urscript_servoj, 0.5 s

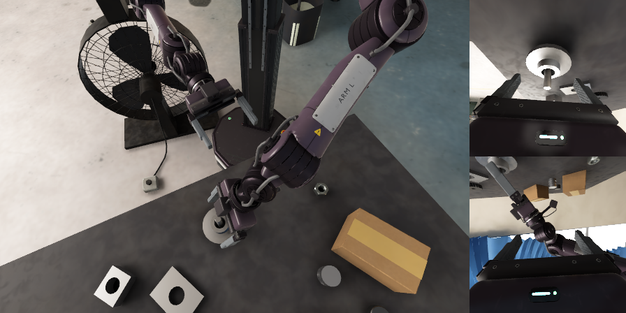R joints 7 21 -47 104 -8 -11 19, 484 115 1020, 61 78 -17, -79 62 0, 110. L joints 55 28 -67 53 -47 -6 47, 657 136 869, 34 -41 -85, 77 64 0, 110. Torso joints 841. Camera 748 257 1444, -42 -23 -88, -36 93 -7
servoj([0.1169, 0.3636, -0.8140, 1.8212, -0.1349, -0.1978, 0.3362]) # right
rq_move(1) # right
servoj([0.9574, 0.4810, -1.1777, 0.9229, -0.8234, -0.1052, 0.8191]) # left
rq_move(0) # left
set_torso([0.841])

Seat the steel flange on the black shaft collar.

rq_move(0) # right
servoj([1.0208, 0.5688, -1.1029, 1.1162, -0.9790, -0.1733, 0.9395]) # left
